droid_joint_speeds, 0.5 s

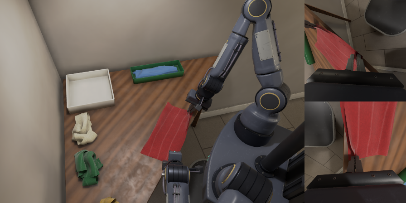R joints 11 37 22 138 -101 32 3, 348 -143 20, 25 5 -97, 95 17 26, 2. L joints 81 74 73 144 -101 50 -92, 305 142 19, 24 -52 -82, -35 74 -57, 9. Torso joints 461. Base. Camera 223 521 889, 28 -55 -78, -86 -50 4

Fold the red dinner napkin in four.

[-0.02, 0.00, 0.00, -0.01, 0.07, 0.00, -0.05, 0.80, 0.01, -0.01, 0.01, 0.00, 0.01, 0.00, -0.01, 0.78, 0.000, 0.000, 0.000, 0.000]
